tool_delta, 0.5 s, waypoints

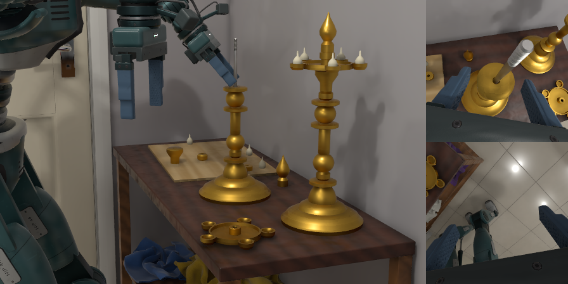R -110 179 1068, 0 100 0, -27 1 -96, 110. L 42 203 1570, 64 76 -8, -11 -1 -99, 70. Base. Camera 1199, 0 22 98, 100 0 0

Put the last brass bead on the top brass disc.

R500500500500500499500 L461447465515500482473 B500500500
